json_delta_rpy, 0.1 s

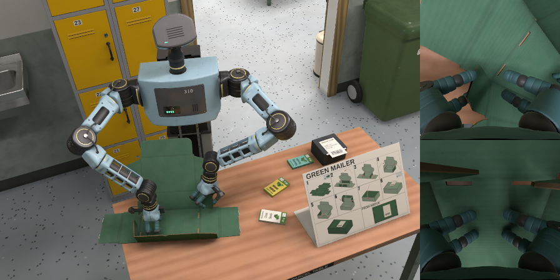R 398 -154 797, 0 0 -100, -100 3 0, 37, tips 19 -26 111, 19 26 111, -19 26 111, -19 -26 111. L 345 62 848, 12 -19 -97, 52 -82 22, 36, tips 18 26 111, 19 -26 110, -19 -27 112, -19 26 111. Base. Camera 1525 137 2223, -76 -2 -65, 4 100 -8

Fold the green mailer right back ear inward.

{"right": {"position": {"x": 0.3, "y": -0.4, "z": -0.2}, "grip": 0.41}, "left": {"position": {"x": 5.7, "y": -10.0, "z": 0.1}, "rotation": {"roll": 1.3, "pitch": 1.0, "yaw": -0.1}}}
